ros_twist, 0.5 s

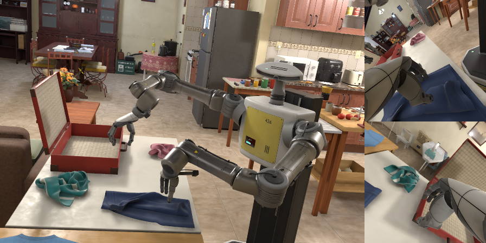R 650 -349 181, 0 0 -100, 88 -48 0, 52, tips 13 17 134, 25 85 135, 6 85 135, -11 85 131. L 582 -30 61, -3 -5 -100, 45 89 -6, 45, tips 14 -20 135, 25 -81 136, 7 -81 135, -11 -82 132. Base. Camera 1338 996 762, -58 -76 -29, -81 57 11

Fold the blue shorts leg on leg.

right_twist: {linear: {x: 0.001, y: 0.005, z: 0.001}, angular: {x: 0.00, y: 0.00, z: 0.00}}
right_gripper: {position: 0.052}
right_thumb: {thumb_x: 0.000, thumb_y: 0.000, thumb_z: 0.000}
right_index: {index_x: 0.000, index_y: 0.000, index_z: 0.000}
right_middle: {middle_x: 0.000, middle_y: 0.000, middle_z: 0.000}
right_ring: {ring_x: 0.000, ring_y: 0.000, ring_z: 0.000}
left_twist: {linear: {x: 0.001, y: 0.004, z: -0.003}, angular: {x: 0.00, y: 0.00, z: 0.00}}
left_gripper: {position: 0.045}
left_thumb: {thumb_x: 0.000, thumb_y: 0.000, thumb_z: 0.000}
left_index: {index_x: 0.000, index_y: 0.000, index_z: 0.000}
left_middle: {middle_x: 0.000, middle_y: 0.000, middle_z: 0.000}
left_ring: {ring_x: 0.000, ring_y: 0.000, ring_z: 0.000}
cmd_vel: {linear: {x: 0.000, y: 0.000}, angular: {z: 0.000}}
